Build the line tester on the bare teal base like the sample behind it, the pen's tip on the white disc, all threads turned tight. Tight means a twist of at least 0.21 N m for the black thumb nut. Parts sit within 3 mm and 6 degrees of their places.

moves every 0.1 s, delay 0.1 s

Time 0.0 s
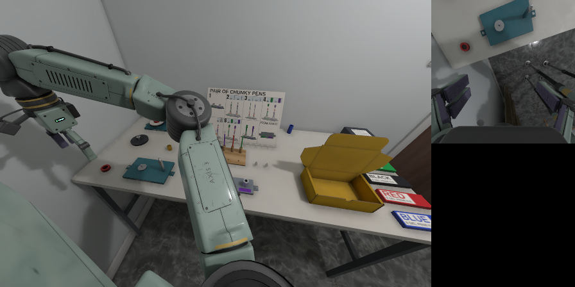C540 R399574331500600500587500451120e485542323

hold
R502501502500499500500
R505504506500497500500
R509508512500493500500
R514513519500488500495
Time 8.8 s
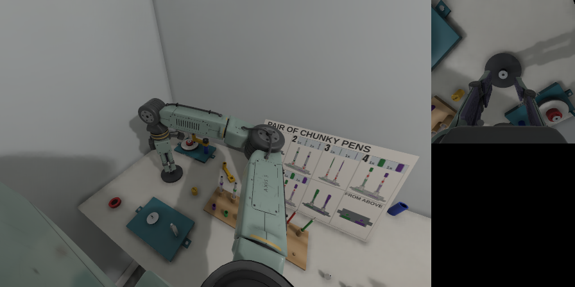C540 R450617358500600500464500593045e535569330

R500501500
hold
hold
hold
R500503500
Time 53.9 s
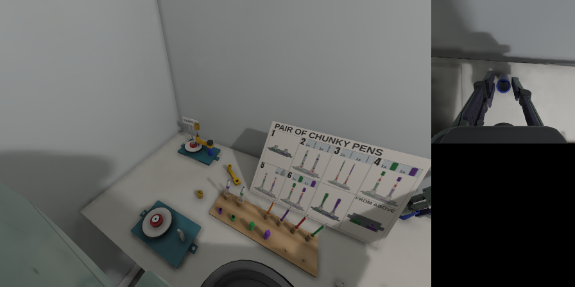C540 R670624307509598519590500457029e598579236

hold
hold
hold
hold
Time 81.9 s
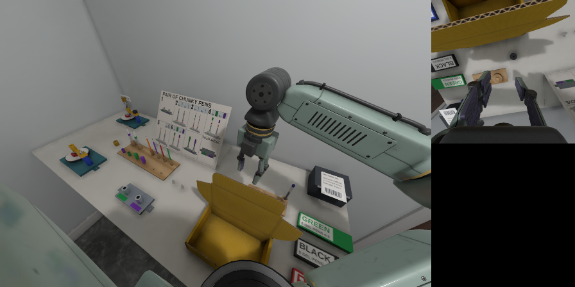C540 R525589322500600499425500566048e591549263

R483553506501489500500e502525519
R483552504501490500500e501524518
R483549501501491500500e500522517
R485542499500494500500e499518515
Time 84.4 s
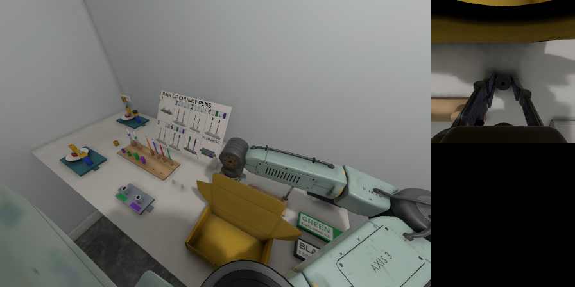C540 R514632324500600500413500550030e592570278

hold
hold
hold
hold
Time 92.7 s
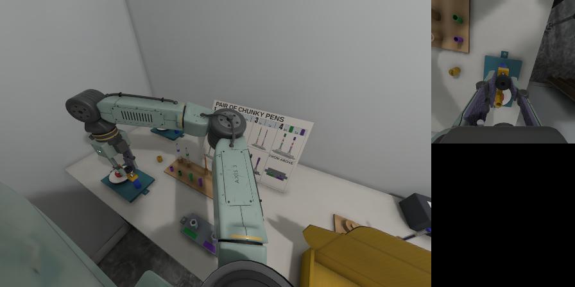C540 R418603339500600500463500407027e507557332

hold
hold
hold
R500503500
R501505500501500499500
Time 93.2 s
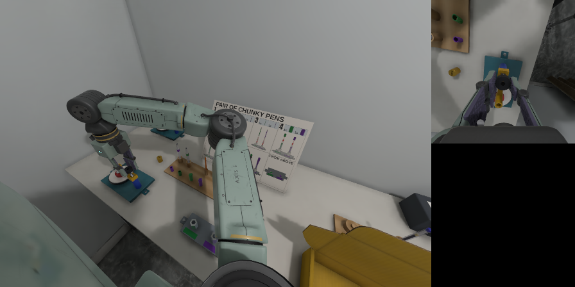C540 R419603339500600500463500407027e508557332

R501506500
R500506500
R500507500
R500507500
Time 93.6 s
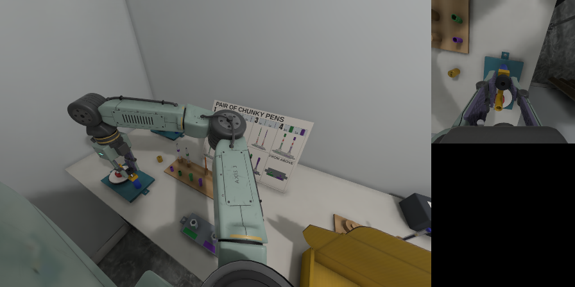C540 R419606339501600501463501407027e508558332

R500507500
R500506500
R500504500
R501501500
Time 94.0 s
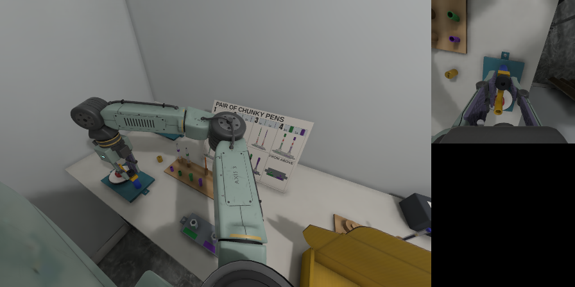C540 R419609339500600501463501407027e508560333

hold
hold
R501501500499524500500e501495499
R501501500499548500500e503488497
R501501500500560500500
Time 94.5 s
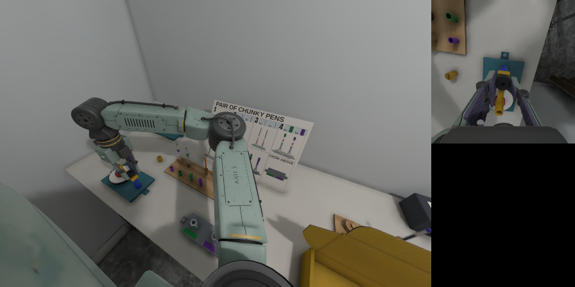C540 R419609339500600500453500412027e508559333

R501501500500560500500e502489497
R501501500499562500500e503487496
R501501500500561500500
R501501500500561500500e501487496
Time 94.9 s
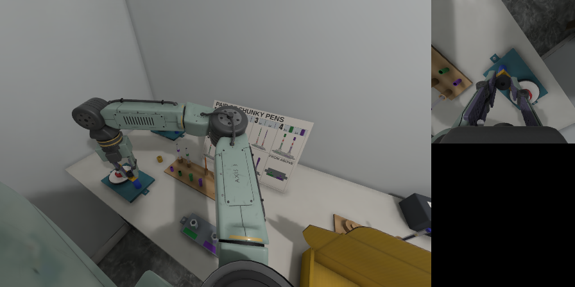C540 R419609339500600500402500478027e509554331

R501501500500560500500e501494498
R501501500500560500500
R501501500500561500500
R501502500500561500500e500505502
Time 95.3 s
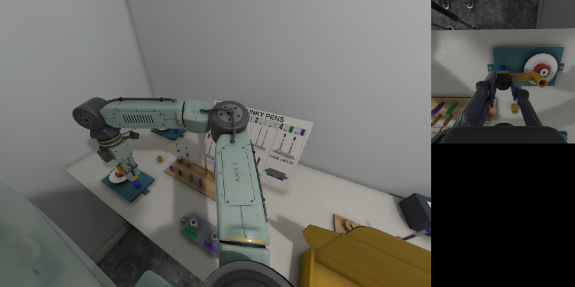C540 R419609339500600500420500560027e509551330

R501502500500561500500
R501502500500561500500
R501502500500561499500e500501500
R500502500500561499500
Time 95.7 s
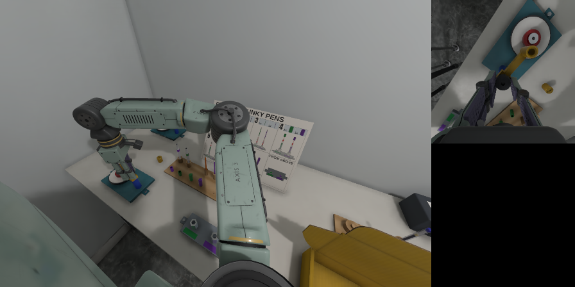C540 R419609339500600500495500600027e509551330

R500502500500560500500e500502501
R500502500500560500500
R500502500500559500500
R500502500500560500500e500501500
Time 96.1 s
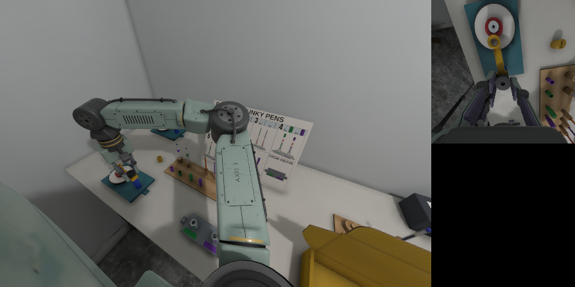C540 R419609339500600500573500568027e509551330

R500502500500560500500
R500502500500560500500e500500500
R500502500500560500500e500506502
R500502500500560500500
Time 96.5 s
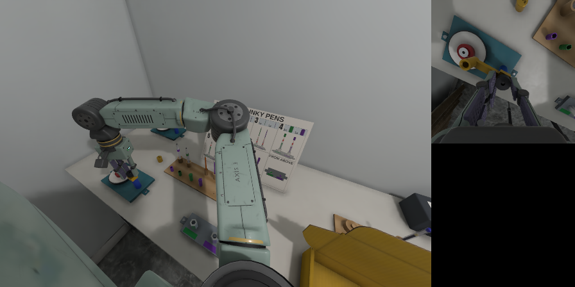C540 R419609339500600500599500488027e509550330

R500502500499561500500
R500502500500560500500e500486495
R501502500500556499500
R501502500500535499500
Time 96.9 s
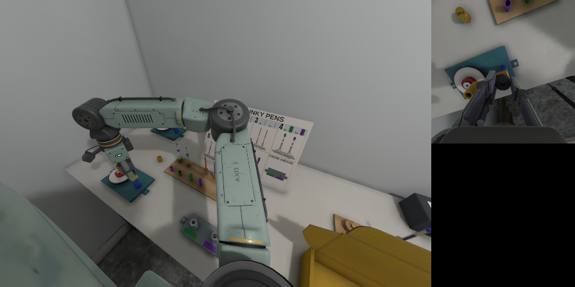C540 R419609339500600500554500416027e509548329

R501502500500514500500
hold
hold
R501502500500499499510
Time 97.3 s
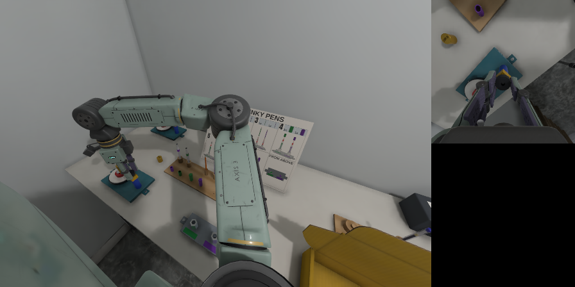C540 R419609339500600500525500403027e509546328

R501502500500495499500
R500501500499475500500e499505502
R499499500499453500500
R500499500500442500500e500514505
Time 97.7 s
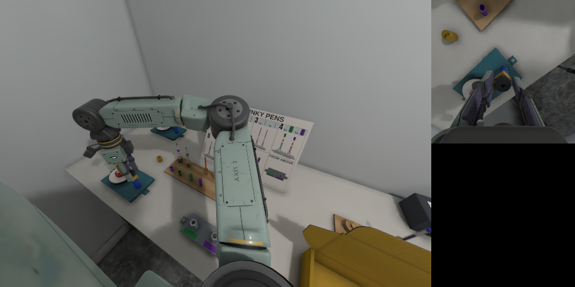C540 R419609339500600500539499408038e509547329

R500500500500439500500
R500500500500439500500e500514505
R499500500500438500500
R500500500500438500500e499513504
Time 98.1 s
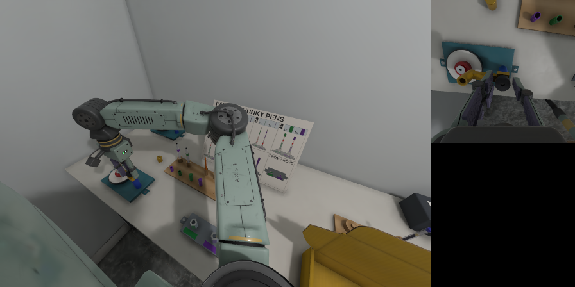C540 R419609339501600500595499469038e508554331

R500501500499439500500e499512503
R500500500499440500500
R500500500500438500500e500509502
R500500500500438501500
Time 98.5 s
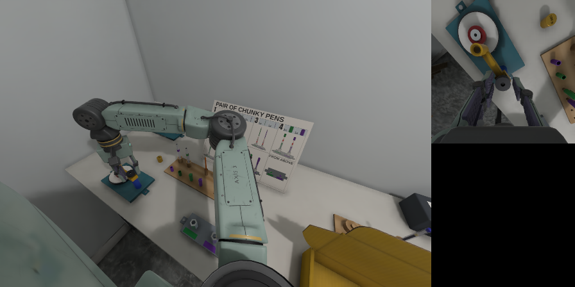C540 R419609339501600499584500554038e508559333

R500500500500439500500
R500500500500440500500e498509502
R500500500500439500500
R500500500500438500500e499507501
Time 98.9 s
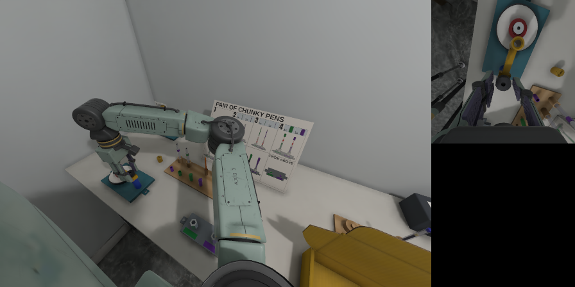C540 R419609339501600500511500599038e507564333

R500500500500439500500e499501500
R500499500500440500500e500493499
R500499500499439500500e501495499
R500501500499438500500
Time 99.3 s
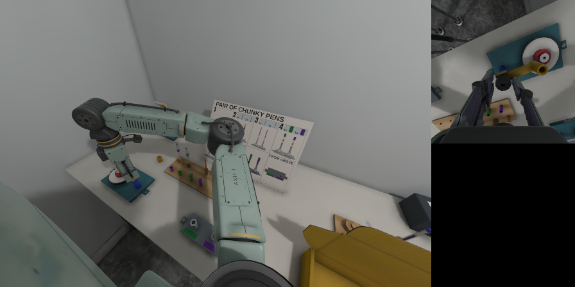C540 R419609339501600500430501572038e507564334

R500501500500438500500e500507501
R500500500500438501500e501497500
R500499500500440501500e502492499
R500500500500438500500
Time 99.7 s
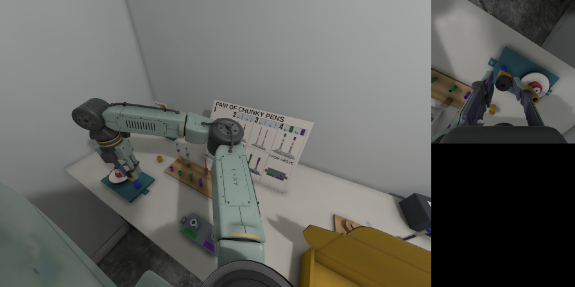C540 R419609339501600500400501491038e507565334

R500501500500438500500e498507501
R500500500499438500500e499507501
R500499500499443500481
R500500500500463500500
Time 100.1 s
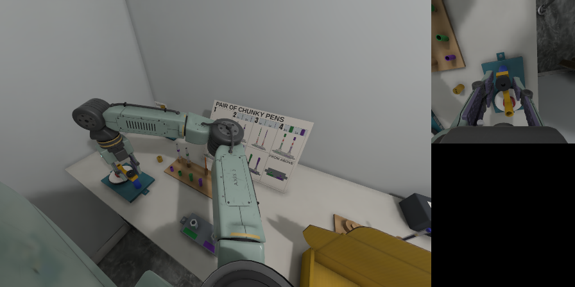C540 R419609339501600500444500417038e507566334

R500501500500486500500
hold
R500499500500500500500
hold
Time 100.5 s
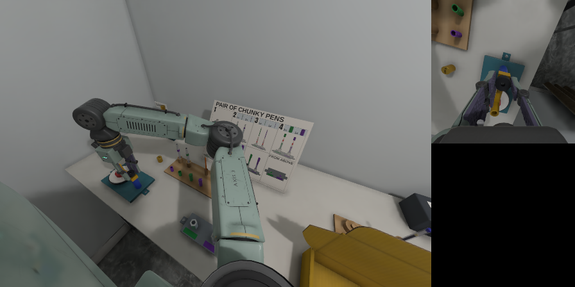C540 R419609339501600499474500403028e507568334

hold
hold
R500499500500504500500
R500499500500525500500e502494499
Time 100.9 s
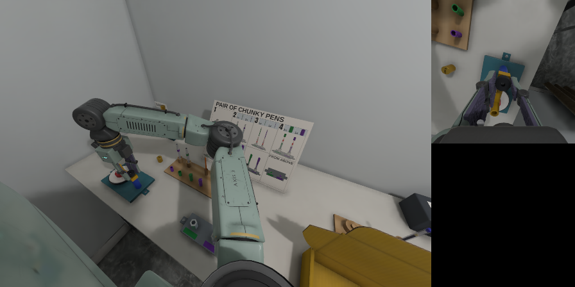C540 R419609339501600500474500403027e507568334

R500499500500547500500
R500500500500559500500e503489498
R500500500500560500500
R500500500501561499500
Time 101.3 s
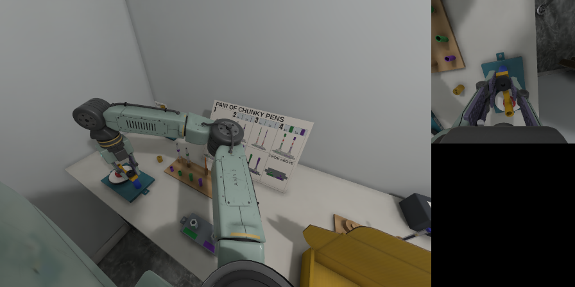C540 R419609339500600499427500432027e507565334

R500500500500562499500e501490498
R500499500500562499500
R500499500501561499500e501486497
R501499500500560499500
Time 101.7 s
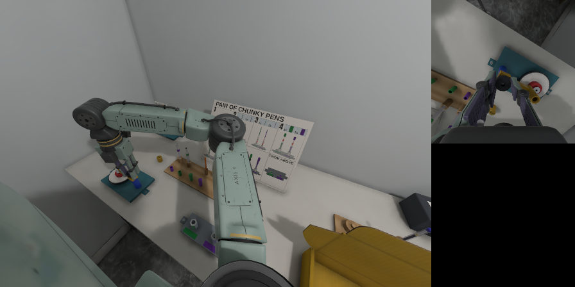C540 R419609339500600499401500515027e508561333

R501499500500561499500e501487497
R501499500500561499500
R500499500500561499500e500486496
R500499500500562499500
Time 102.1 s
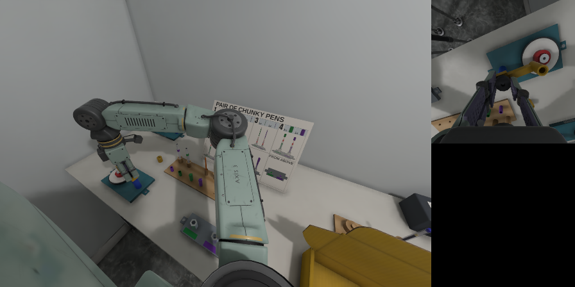C540 R419609339500600500447500585027e509557332

R501499500500562499500e499484495
R501500500500562499500
R501500500500561499500e499497499
R500500499500561499500
